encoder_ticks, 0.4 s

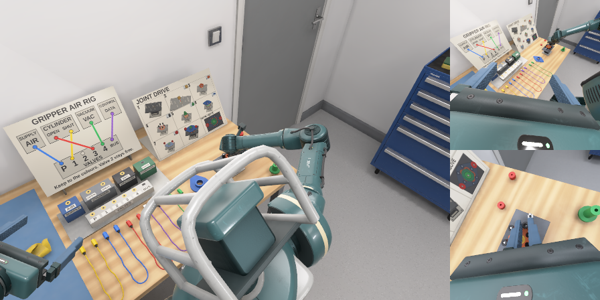R joints 97 62 -119 97 -132 73 104, 528 -465 906, 37 -53 -76, -82 -58 1, 13. L joints 50 68 17 129 -64 87 -1, 317 238 1285, 57 -70 -43, -81 -54 -21, 110. Torso joints 393. Base. Camera -119 167 1818, 53 -46 -71, -64 -77 2
3156,2753,697,3155,549,2877,3230,13,2619,2819,2237,3519,1318,3036,2041,110,393,0,0,2048

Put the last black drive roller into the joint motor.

3150,2741,673,3144,543,2855,3250,0,2616,2818,2240,3520,1317,3037,2041,110,394,0,0,2048
